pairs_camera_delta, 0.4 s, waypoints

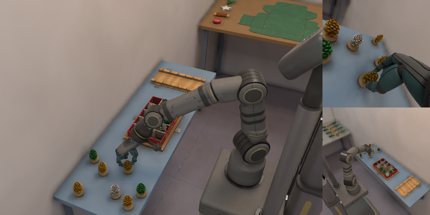R -121 197 1187, 0 76 65, -97 15 -18, 13, tips 13 20 104, 14 56 105, 5 37 59. Base. Camera 966, 0 -76 -65

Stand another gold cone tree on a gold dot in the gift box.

position x=+2 y=-32 z=-17 rotation rx=+0.0 ry=-0.4 rz=-0.3 grip=-13 thumb thumb_x=+1 thumb_y=+10 thumb_z=-3 index index_x=+1 index_y=-10 index_z=-3 middle middle_x=+0 middle_y=+0 middle_z=-4 | base forward=+0 left=+0 turn_left=+0.0
